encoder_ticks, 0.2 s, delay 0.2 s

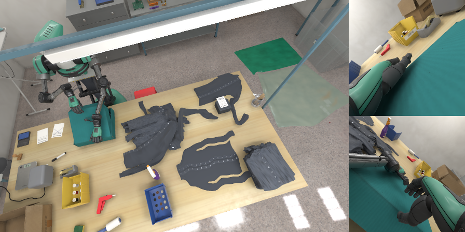R joints 69 15 -60 110 23 -99 59, 512 46 234, 16 1 -99, 98 12 16, 51, tips 15 14 124, 21 80 125, 5 80 125, -12 81 122, -27 82 109. L joints 70 13 -58 41 54 -35 5, 750 95 49, 18 -13 -98, -93 30 -21, 0, tips 64 -95 80, 23 -81 105, 5 -84 111, -13 -78 105, -32 -69 91. Torso joints 228. Base. Camera 1426 761 1450, -44 5 -90, 26 96 -8
2828,2215,1370,3295,2305,917,2720,51,15,14,124,21,80,125,5,80,125,-12,81,122,-27,82,109,2840,2199,1386,2515,2662,1654,2103,0,64,-95,80,23,-81,105,5,-84,111,-13,-78,105,-32,-69,91,228,0,0,2048

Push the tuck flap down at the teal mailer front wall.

2787,2246,1341,3366,2252,905,2768,52,15,14,124,21,80,125,4,80,125,-12,80,122,-27,83,109,2840,2199,1386,2516,2662,1654,2103,0,64,-95,80,23,-80,105,5,-84,111,-13,-78,105,-32,-69,92,228,0,0,2048
